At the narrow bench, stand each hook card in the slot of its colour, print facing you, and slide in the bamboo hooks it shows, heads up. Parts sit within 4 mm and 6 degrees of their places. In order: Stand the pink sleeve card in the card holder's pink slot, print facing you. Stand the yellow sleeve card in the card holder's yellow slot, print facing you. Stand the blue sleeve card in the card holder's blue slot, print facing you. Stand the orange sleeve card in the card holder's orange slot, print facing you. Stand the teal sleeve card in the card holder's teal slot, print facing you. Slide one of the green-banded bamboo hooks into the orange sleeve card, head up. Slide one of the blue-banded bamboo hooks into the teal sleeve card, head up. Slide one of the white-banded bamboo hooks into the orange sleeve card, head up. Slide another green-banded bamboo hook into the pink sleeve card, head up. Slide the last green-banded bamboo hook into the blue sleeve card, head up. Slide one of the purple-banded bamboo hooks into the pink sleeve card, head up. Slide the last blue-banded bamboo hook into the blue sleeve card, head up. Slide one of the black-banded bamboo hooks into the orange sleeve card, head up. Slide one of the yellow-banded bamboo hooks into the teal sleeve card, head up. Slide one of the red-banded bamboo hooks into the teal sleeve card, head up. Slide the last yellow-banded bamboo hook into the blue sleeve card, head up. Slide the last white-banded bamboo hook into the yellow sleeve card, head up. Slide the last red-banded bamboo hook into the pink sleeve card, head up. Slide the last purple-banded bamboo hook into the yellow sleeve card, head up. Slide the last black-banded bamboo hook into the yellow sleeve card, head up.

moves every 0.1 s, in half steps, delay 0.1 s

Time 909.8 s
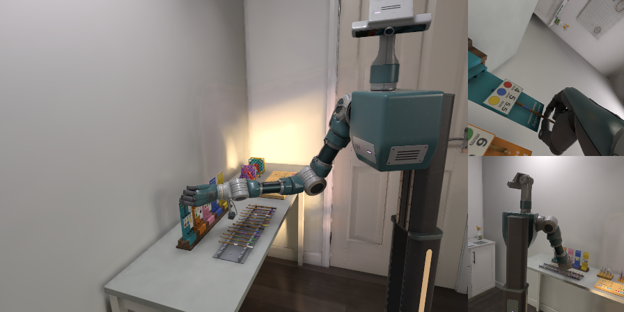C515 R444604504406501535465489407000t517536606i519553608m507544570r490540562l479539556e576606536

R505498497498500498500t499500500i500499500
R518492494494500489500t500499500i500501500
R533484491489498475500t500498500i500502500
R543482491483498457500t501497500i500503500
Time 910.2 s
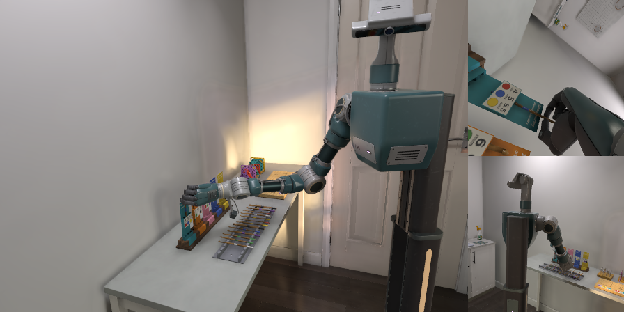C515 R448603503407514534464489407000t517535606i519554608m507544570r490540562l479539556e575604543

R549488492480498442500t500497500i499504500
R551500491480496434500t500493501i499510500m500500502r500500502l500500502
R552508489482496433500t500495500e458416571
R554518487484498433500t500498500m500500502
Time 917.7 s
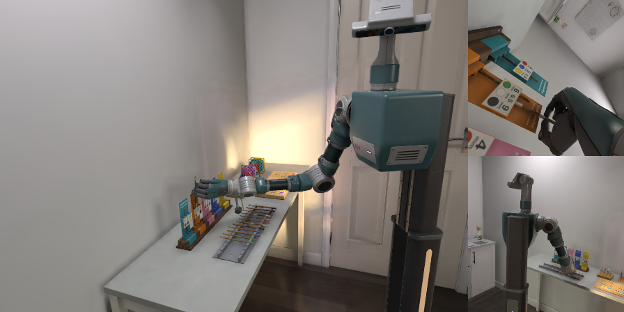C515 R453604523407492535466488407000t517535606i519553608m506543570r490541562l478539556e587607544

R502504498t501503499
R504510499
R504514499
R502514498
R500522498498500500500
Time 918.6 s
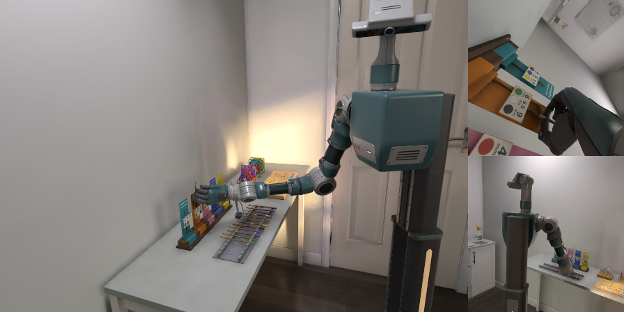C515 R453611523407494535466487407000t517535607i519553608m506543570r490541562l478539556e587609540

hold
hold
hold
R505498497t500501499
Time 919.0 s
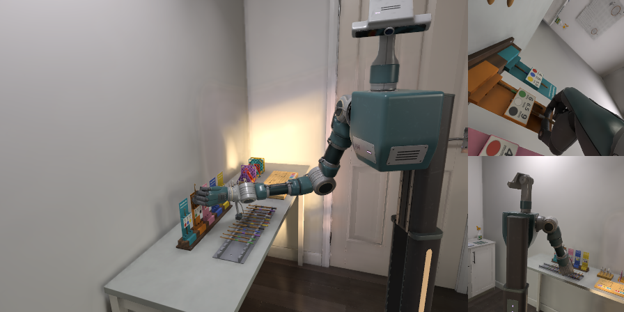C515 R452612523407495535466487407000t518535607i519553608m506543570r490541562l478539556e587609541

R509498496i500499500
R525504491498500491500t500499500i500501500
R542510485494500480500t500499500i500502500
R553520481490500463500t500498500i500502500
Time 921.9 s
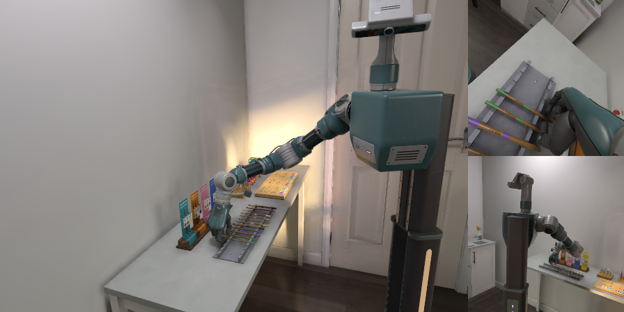C515 R484649503512596526455529415006t518532607i518561609m506543574r490541566l479539559e555584554

R502508498t500502500i501494500
Ri501494500
Rt500502500i501494499
Rt500503500i500498499
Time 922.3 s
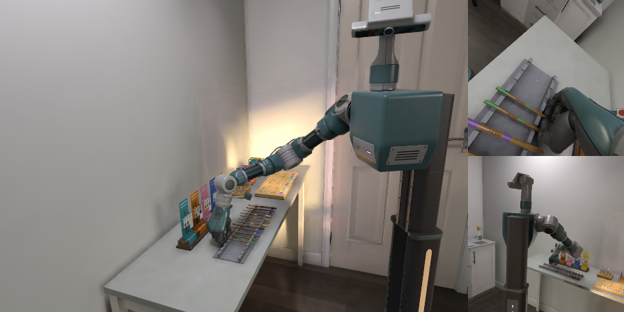C515 R484650503512596526455529415000t518535607i519555609m506543574r490541566l479539559e555585554

Rt500503500i500500499
Rt500500499i500498499m500500499r500500499
Rt500499499m500500498l500500499
R500500498r500500498
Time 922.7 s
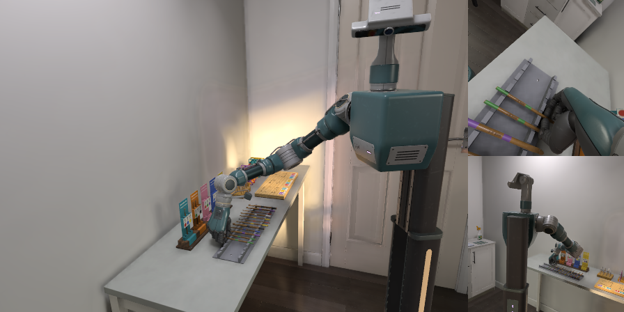C515 R484650503512596526455529415000t517536607i519554608m506543574r490541566l479539559e555584554

Rm500500498l500500498
hold
R502496498t500501499r500500499
R502494498m500500499r500500499
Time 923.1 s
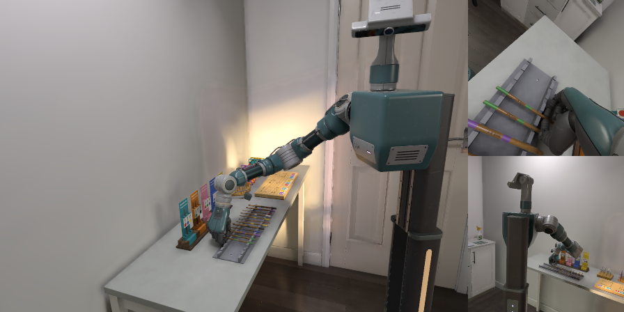C515 R484650503512596526455529415000t517535606i519553608m506543572r490540564l479539557e555585554

R502486498i500498499m500500498r500500498l500500499
R502478498
R502468498t500502500
R502462498
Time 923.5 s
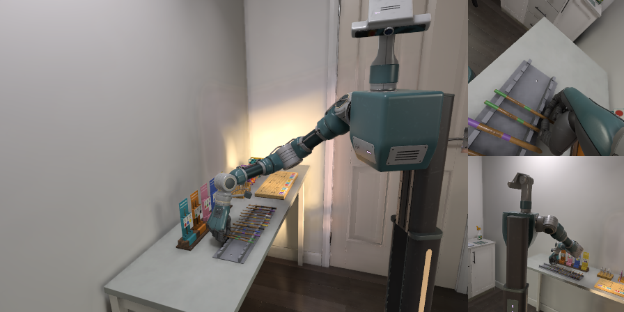C515 R484648503512596526455529415000t517535606i519553608m506543570r490540562l478539556e555583555

R497454505501498506500
R489444520502494517500
R481434539503488533500
R476424552505482552500
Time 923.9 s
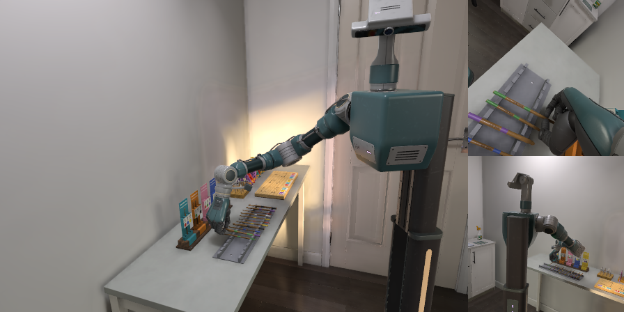C515 R481636507500596527456524414000t517535606i519553608m506543570r490540562l478539556e557580561

R479422559506478565500
R481420559507478569500
R481424557507482571500
R482424555507486571500
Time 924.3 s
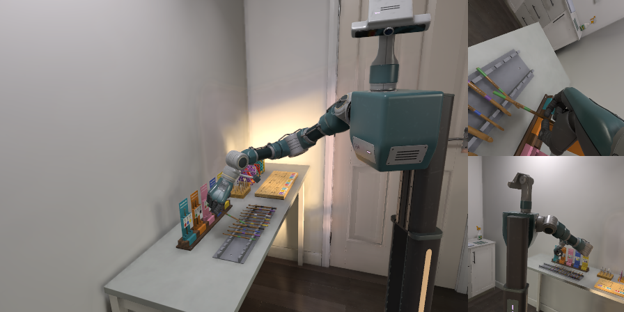C515 R475622518459587528460510409000t517535606i519553608m506543570r490540562l478539556e571573576

R484426554508490574500
R484424552510492574500
R486426546513496572500e577532505
R484426544516500573500
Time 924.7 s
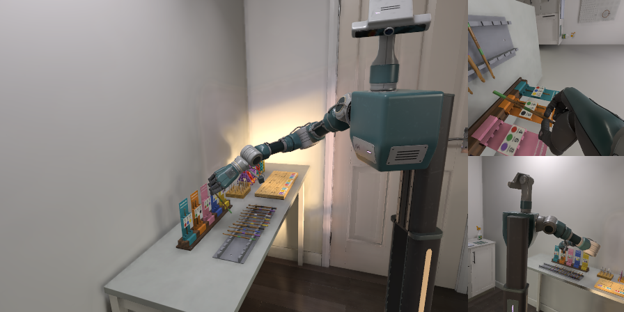C515 R469603530418549528465495407000t517535606i519553608m506543570r490540562l478539556e586571582

R487434542517504569500
R485442542519506564500
R484458535516506549500
R482478527513506534500
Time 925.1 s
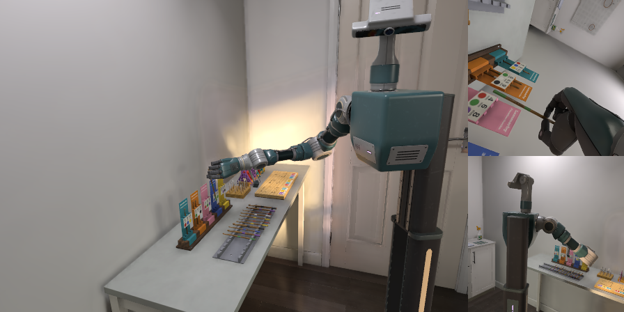C515 R466590538406507533466490406000t517535606i519553608m506543570r490540562l478539556e596588573

R486492517508504520500
R492498507
R500498500
hold
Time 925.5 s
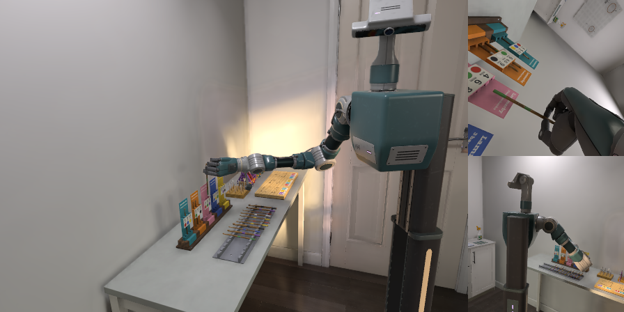C515 R463588541406498535465490407000t517535606i519553608m506543570r490540562l478539556e596592569

hold
hold
R494504501
R487508503498500498500
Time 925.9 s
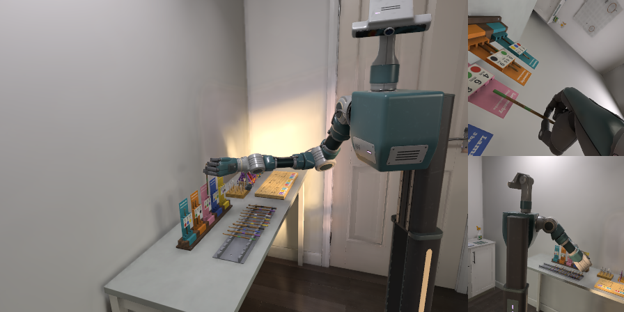C515 R463588541406498535465490407000t517535606i519553608m506543570r490540562l478539556e596592568

R485512505
R489512504498500498500
R494514501
R498514498
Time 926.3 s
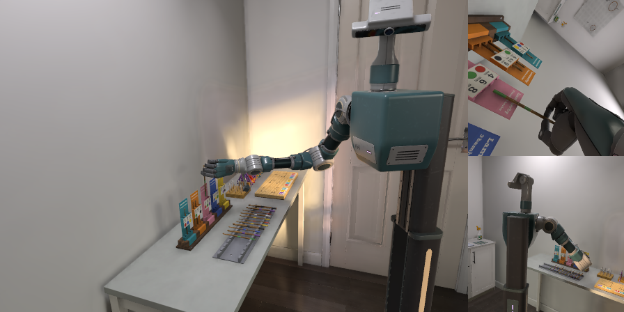C515 R460591542406500535465490407000t517535606i519553608m506543570r490540562l478539556e593592568

R502520498
R505520497
R502514498
hold
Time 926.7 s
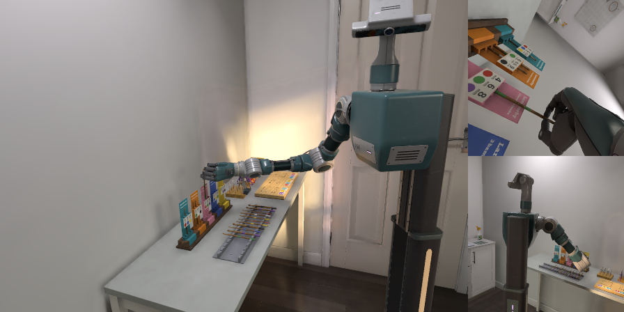C515 R460595542406500535465490407000t517535606i519553608m506543570r490540562l478539556e594594566

hold
hold
R502510498500498500500
R502524498500498498500
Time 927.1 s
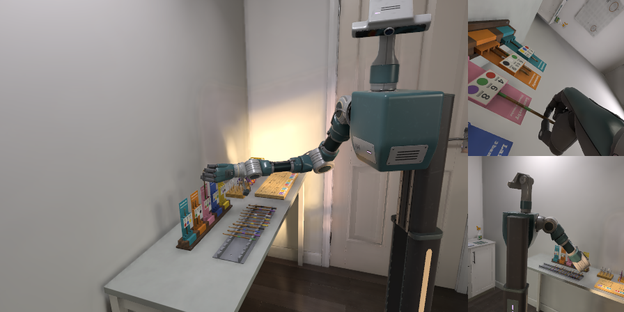C515 R460597542406500535466490407000t517535606i519553608m506543570r490540562l478539556e594594566

R502534498
R500534498
R500528498
R502520498500500498500
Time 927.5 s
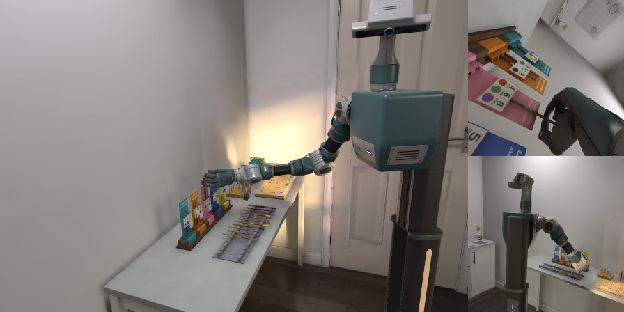C515 R460603542406501534466490407000t517535606i519553608m506543570r490540562l478539556e594596564

hold
hold
hold
hold
Ri500499500
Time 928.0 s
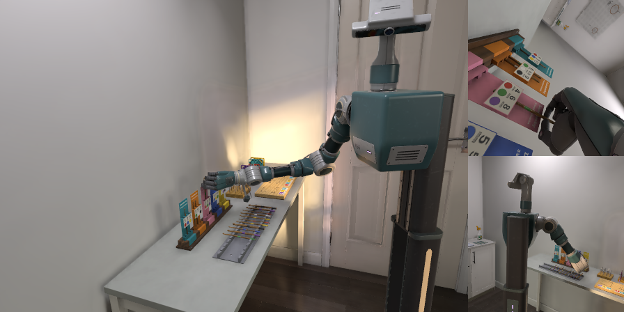C515 R460604542406502534466491407000t517535606i519553608m506543570r490540562l478539556e594596564

R505498497498500498500t501500500i500499500
R514492491496500489500t500499500i500501500
R526488485493500474500t500498500i500502500
R530486478491500457500t500497500i500503500
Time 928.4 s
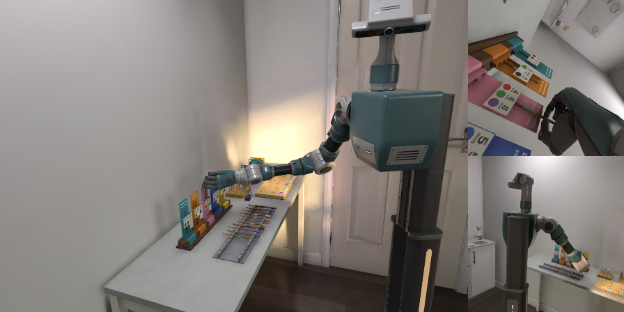C515 R462604540407510534465491407000t517534607i519554609m506543570r490540562l478539556e595592568

R526490473488500442500t500497500i500503500
R523498470488502436500t500493501i499510499m500500502r500500502l500500501e438366578
R523510472490506432500t500496500l500500502
R526522467490508432500t500499500m500500502r500500502
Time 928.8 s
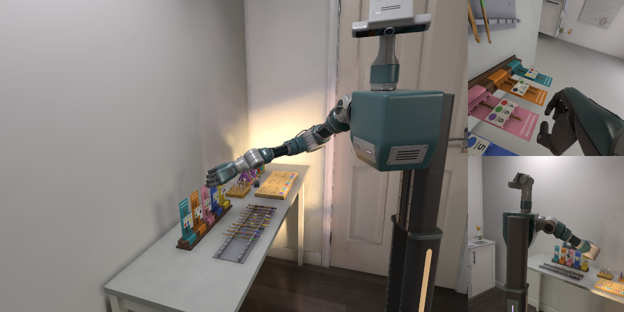C515 R468606534423554534461502408010t517528607i518564608m506543572r490540564l478539558e584569583

R527528461490508432500i499502500m500500503r500500502l501500502
R529542453491508430500r500500502
R528552447492512433500
R531566441492516433500
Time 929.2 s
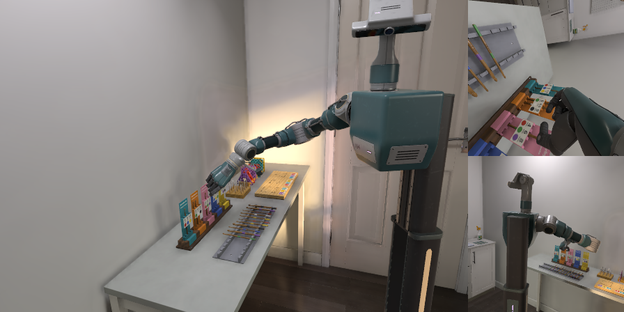C515 R474614527453581534459514410009t517529607i518565608m506543574r490540566l479539559e571565579

R534578438492518435500
R537590436493520437500
R536598438494520443500
R532598448495516456500
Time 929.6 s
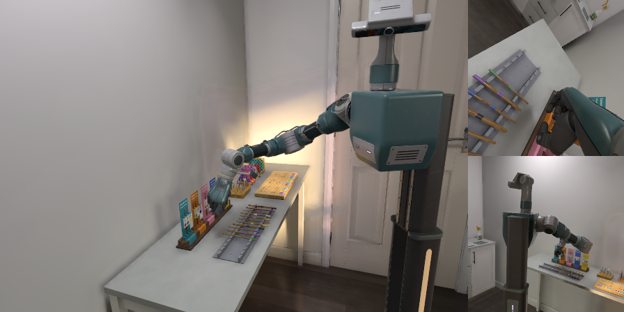C515 R482632514496594533457529414009t518530607i518565608m506543574r490540566l479539559e559574567

R525586462495512468500
R517566477498508481500
R511542488498506491500
R506520493
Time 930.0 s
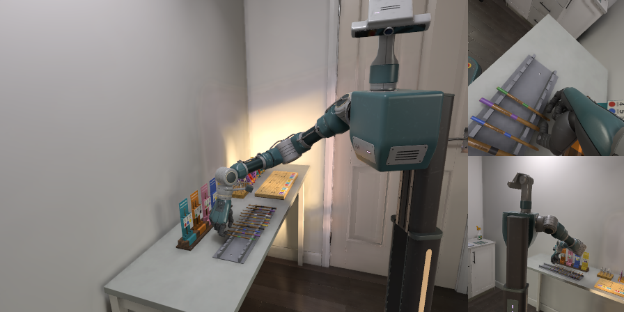C515 R486647509514594531457534416009t518530607i518565608m506543574r490540566l479539559e556580559

R503506497500500500500
hold
hold
hold
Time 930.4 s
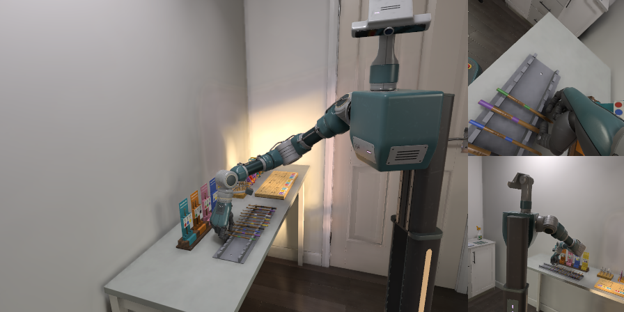C515 R486647509514594531457534416009t518530607i518565608m506543574r490540566l479539559e556581558

hold
R502508500t500501500i500499500
R502518500t500505500i501495500
R502518498
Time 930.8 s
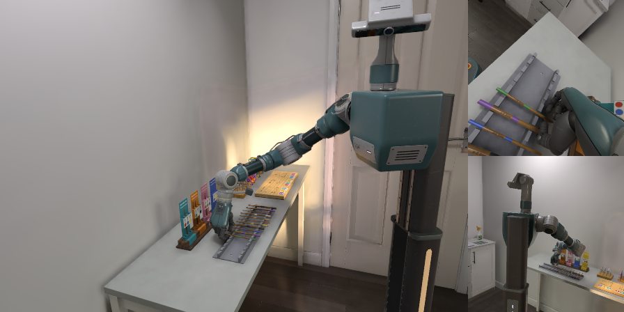C515 R486649509514594531457534416007t518531607i518563608m506543574r490540566l479539559e556581558

R502508498i501495500
Ri500495500
R502500498t500501500i500495500
Rt500502500i500495500
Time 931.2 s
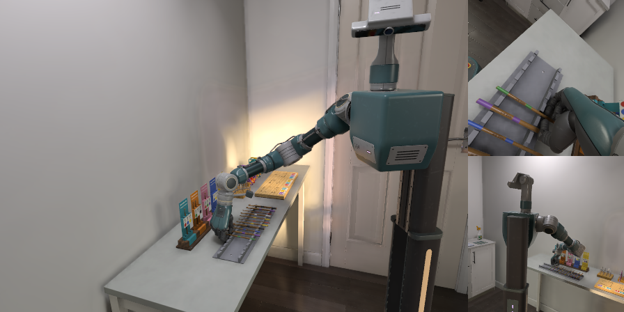C515 R486650509514594531457534416000t518535607i518557608m506543574r490540566l479539559e556581558

Rt500503500i501495500
Rt500503500i501495500
Rt500500499i500499499
Rm500500499r500500499l500500499
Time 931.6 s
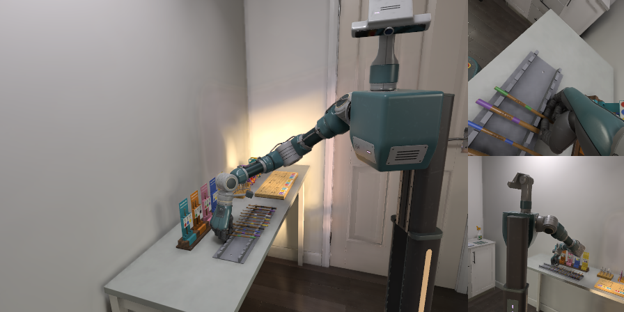C515 R486651509514594531457534416000t517536607i519553609m506543574r490540566l479539559e556582557

Rm500500498r500500498
Rt500502499i500498499l500500498
R502496498m500500498r500500498
R502494498m500500498
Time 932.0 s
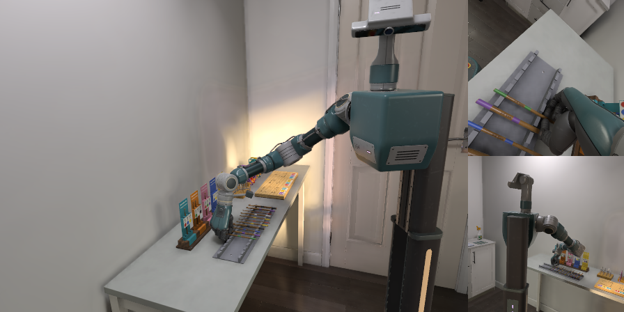C515 R486650509514594531457534416000t517536606i519553608m507543572r490540564l479539557e556582558

R502486498l500500499
R500478498r500501499
R500468498m500500499
R500462498
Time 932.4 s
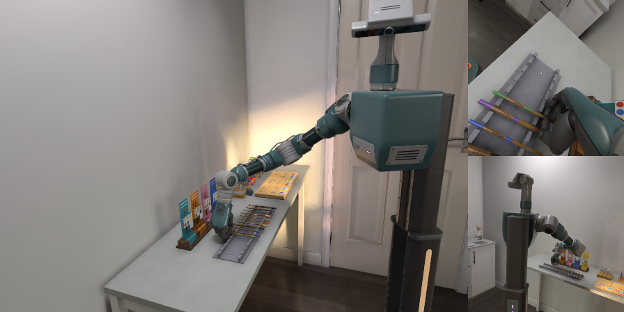C515 R486646509514594531457534416000t517536606i519553608m507543570r490541562l478539557e556580559

R501456506501498504500
R498452520498496516500
R496448538497490532500
R495446552495486548500
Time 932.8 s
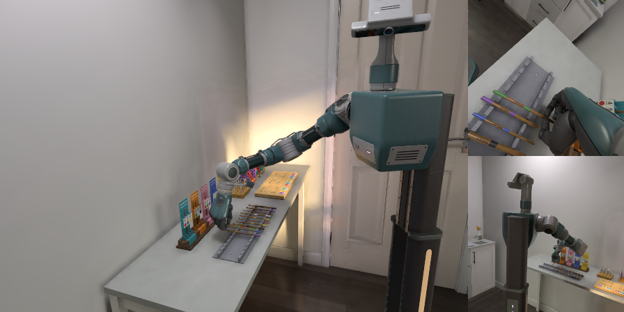C515 R485638513503595530456528415000t517536606i519553608m507543570r490541562l478539557e559577565

R494440562495484558500
R496440565496484563500
R495438567498486565500
R498440565497488567500
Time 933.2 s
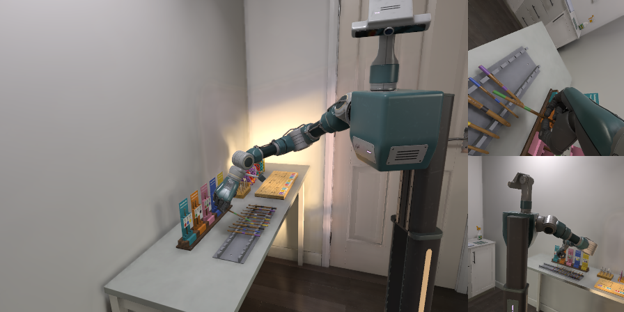C515 R481624528455586525458505409000t517536606i519553608m507543570r490541562l478539557e576568581

R497438569499492567500
R495436569502494566500
R494434564507496563500
R495438558509498559500e575522502
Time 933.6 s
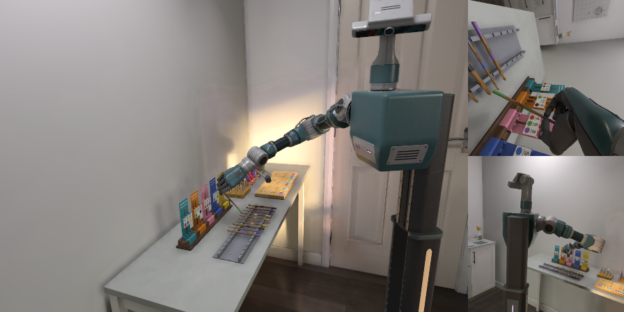C515 R479612540425561524463490408000t517536606i519553608m507543570r490541562l478539557e592560588

R496442556512502556500
R494438564518506555500
R492432572522508556500
R491436570525508553500
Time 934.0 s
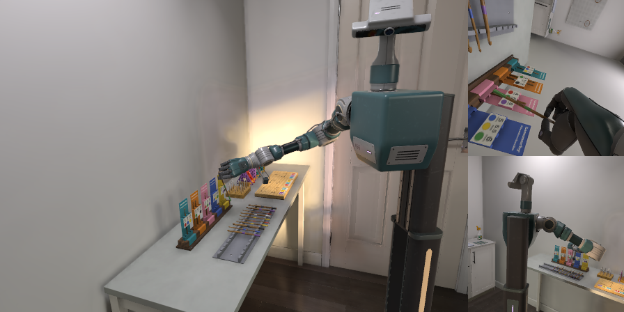C515 R476595554407521531466486407000t517536606i519553608m507543570r490541562l478539557e606572584

R489450561525508544500
R486468544520508531500
R484482527512504519500
R489492512
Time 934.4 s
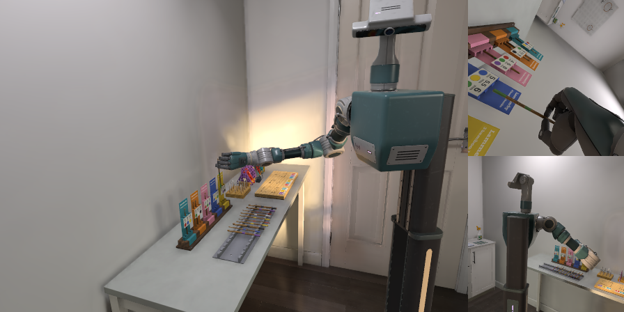C515 R473589563406499535465490407000t517536606i519553608m507543570r490541562l478539557e608582578

hold
R502498498500502502500
hold
hold
